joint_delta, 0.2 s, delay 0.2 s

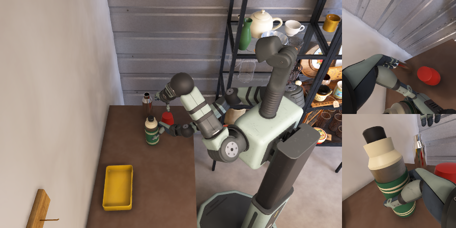R joints 63 -9 65 66 -19 48 -19, 524 245 74, 30 86 -41, 94 -33 0, 64, tips 13 0 105, 18 79 107, 4 75 106, -10 76 103. L joints 137 8 18 108 11 6 -13, 553 129 194, 0 0 -100, -98 22 0, 81, tips 13 10 103, 18 -89 104, 3 -89 105, -11 -90 102. Torso joints 789. Base. Camera -346 823 1425, 51 -42 -76, -64 -77 0

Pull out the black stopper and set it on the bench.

R499499500497501499500485t500548493i500478501m500480496r501489500 L581653378484315294130500t500500500i500500500m500500500r500500500 B500500500
